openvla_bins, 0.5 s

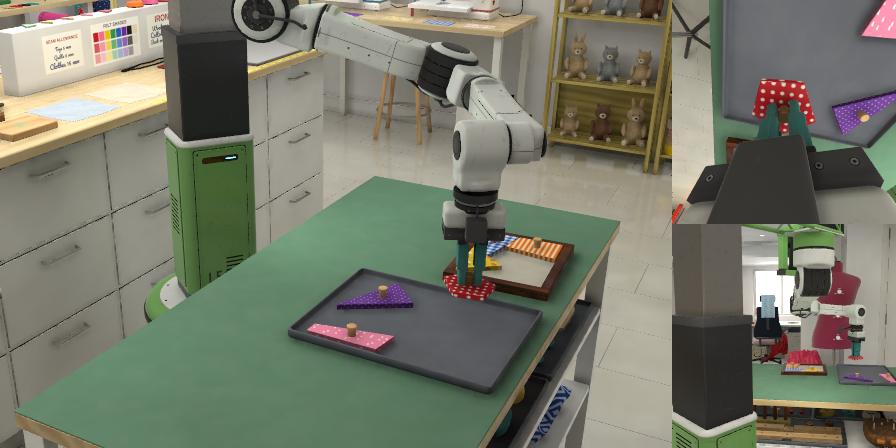R 218 85 1400, -1 92 38, -100 -2 3, 15. Base. Camera 711, 1 -92 -38

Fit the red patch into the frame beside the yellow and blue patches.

166 99 197 127 194 156 0 128 128 128
